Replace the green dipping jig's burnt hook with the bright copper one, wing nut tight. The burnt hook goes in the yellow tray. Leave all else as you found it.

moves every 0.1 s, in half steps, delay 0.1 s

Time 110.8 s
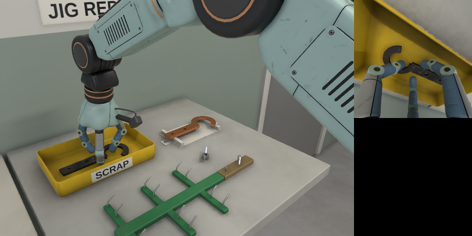C526 R451593399490599510423499437040t500472647i524514647m476514647e517501338

R500462500
R500458500506500506500
R504460500512500511500t500497500i502501500m497502500
R519452507518500517500
R536446518523500520500
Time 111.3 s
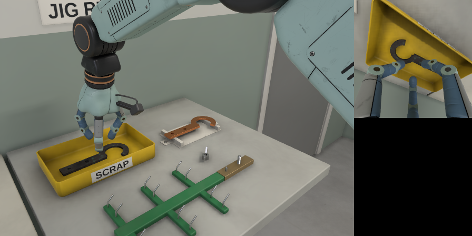C526 R453582400482597518423498436043t500470647i526515647m474515647e523491333

R559460534525500517500
R579480548524502511500
R589496554516502505500
R591502555509502501500
R590508557500500496500
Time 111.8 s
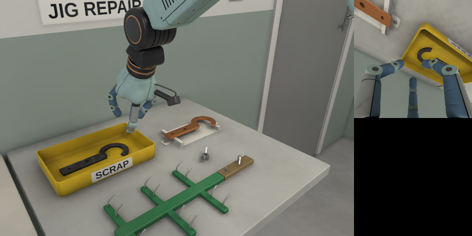C526 R476577414474590535422502437046t500469647i526515647m473516647e536480330

R587510557492500491500
R584514558481500485500
R582516554474500481500
R580518553472500477500
R575516550474500478500
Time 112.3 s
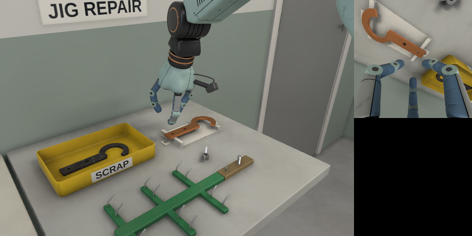C526 R497581427487598518423501436046t500469647i526515647m473516647e540489343

R566514545474500481500
R552512537479502485500
R536510526485500489500
R522506513492500493500
R510502506498500496500
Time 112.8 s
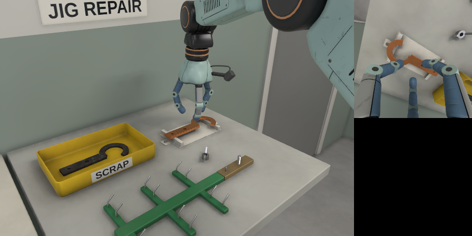C526 R510584435499600500423499436046t500469647i526515647m473516647e540503355

R503500502
hold
hold
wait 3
R500508500
R500516500500502500500
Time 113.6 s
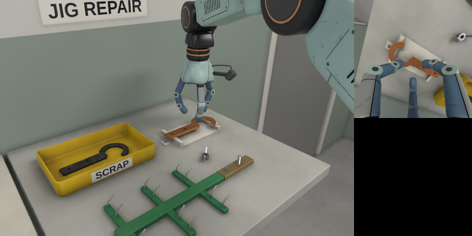C526 R510584435500600500423500436046t500469647i526515647m473516647e540504355

R499530502
R499538502500502500500
R500538500500502500500
R500532500500502500500t500506500i494497500m506497500
R500524500t500503499i498499499m502499499
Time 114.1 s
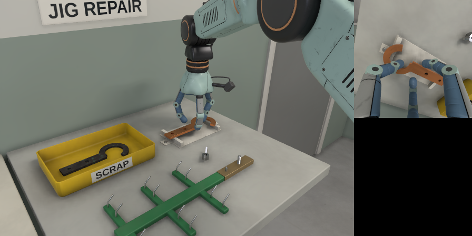C526 R510594435500600500422500438041t500472647i524514647m475515647e540507357

R500514500t500506498i493496497m507496497
R500506500t500505500i495497500m505497500
Rt500503501i497498501m503498501
Rt500502501m502499501
Rt500504500i501500500m504498500
